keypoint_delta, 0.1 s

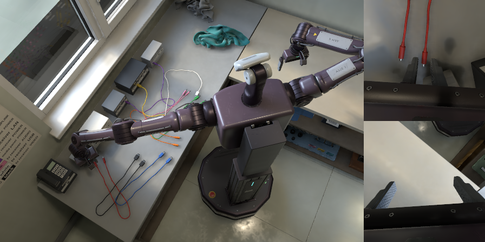R 457 1328 922, 0 100 0, -98 0 -22, 110. L -608 1515 485, 1 100 0, -84 0 -54, 23. Base. Camera 1561, -8 90 42, 100 8 0

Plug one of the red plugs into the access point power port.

R500500500 L499523502498500500499501500 B500500500
